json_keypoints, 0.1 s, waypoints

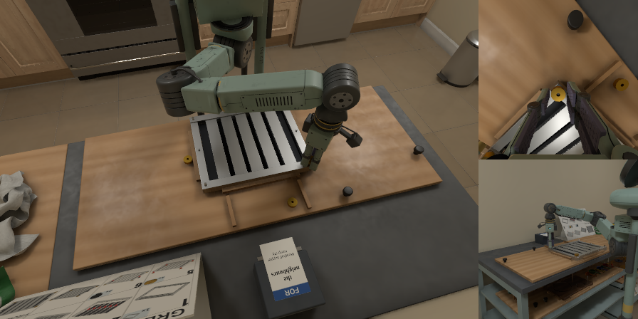R 678 119 949, 0 0 -100, 69 -72 -1, 31. Base. Camera 1026 -164 1556, -54 12 -84, 24 97 -1
{"arm": {"points": [678.8, 118.7, 1068.9, 660.7, 137.4, 949.0, 695.9, 101.0, 948.7]}, "base": [0.0, 0.0, 0.000]}

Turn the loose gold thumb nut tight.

{"arm": {"points": [679.3, 118.5, 1069.1, 655.2, 126.7, 949.2, 702.6, 110.7, 949.0]}, "base": [-0.1, -0.1, 0.000]}
